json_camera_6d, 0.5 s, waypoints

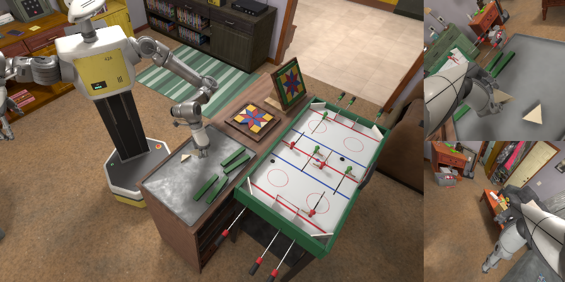R -735 -62 947, 0 63 78, 5 77 -63, 104, tips 9 -10 133, 25 112 135, 7 113 135, -11 113 131. L -67 53 1273, -10 52 85, -54 -74 39, 33, tips 14 -26 134, 26 -76 136, 6 -73 135, -11 -45 61. Base. Camera 1129, 0 -64 -77
{"right": {"position": [-0.735, -0.062, 0.947], "rotation": [0.999, -0.037, 0.034, 0.050, 0.774, -0.631], "gripper": 0.104, "thumb": [0.009, -0.010, 0.133], "index": [0.025, 0.112, 0.135], "middle": [0.007, 0.113, 0.135], "ring": [-0.011, 0.113, 0.131]}, "left": {"position": [-0.067, 0.053, 1.273], "rotation": [-0.836, 0.420, -0.352, -0.540, -0.744, 0.394], "gripper": 0.033, "thumb": [0.014, -0.026, 0.134], "index": [0.026, -0.076, 0.136], "middle": [0.006, -0.073, 0.135], "ring": [-0.011, -0.045, 0.061]}, "base": [0.000, 0.000, 0.000]}

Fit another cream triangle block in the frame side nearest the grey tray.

{"right": {"position": [-0.734, -0.062, 0.947], "rotation": [0.999, -0.037, 0.034, 0.050, 0.774, -0.631], "gripper": 0.104, "thumb": [0.009, -0.010, 0.133], "index": [0.025, 0.112, 0.135], "middle": [0.007, 0.113, 0.135], "ring": [-0.011, 0.113, 0.131]}, "left": {"position": [0.075, -0.060, 1.355], "rotation": [-0.960, 0.216, -0.176, -0.275, -0.837, 0.473], "gripper": 0.018, "thumb": [0.013, -0.034, 0.133], "index": [0.025, -0.071, 0.135], "middle": [0.006, -0.072, 0.135], "ring": [-0.011, -0.046, 0.061]}, "base": [0.000, 0.000, 0.000]}
